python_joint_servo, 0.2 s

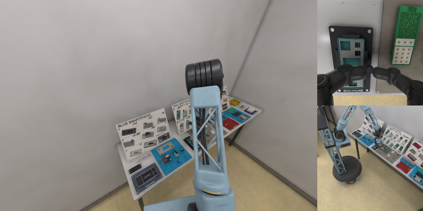R joints 1 33 -27 121 27 29 21, 570 -235 854, 3 -5 -100, 36 -93 6, 10, tips 0 -18 158, 30 122 159, 0 15 160, -30 122 159. Torso joints 465. Base. Camera 28 189 1635, 82 -13 -56, -16 -99 0
arm.servo_j([0.020, 0.580, -0.475, 2.113, 0.465, 0.498, 0.369])
arm.gripper.move(0.010)
arm.move_thumb(0.000, -0.018, 0.158)
arm.move_index(0.030, 0.122, 0.159)
arm.move_middle(0.000, 0.015, 0.160)
arm.move_ring(-0.030, 0.122, 0.159)
torso.move(0.465)
base.move(0.000, 0.000, 0.000)

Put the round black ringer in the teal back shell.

arm.servo_j([-0.063, 0.581, -0.480, 2.115, 0.465, 0.501, 0.447])
arm.gripper.move(0.007)
arm.move_thumb(0.000, -0.017, 0.157)
arm.move_index(0.030, 0.123, 0.159)
arm.move_middle(0.000, 0.013, 0.159)
arm.move_ring(-0.030, 0.123, 0.159)
